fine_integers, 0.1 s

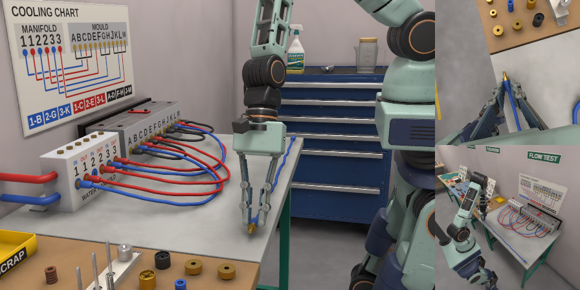R 338 339 37, 0 34 -94, 100 -1 0, 16. Base. Camera 185 1081 398, 28 -92 -28, -96 -28 -3
33828,33859,3654,-20470,-20214,-3590,1582,0,0,0

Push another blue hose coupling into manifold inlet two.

34366,33685,6954,-21308,-19450,-3737,2,-8,-1,-1
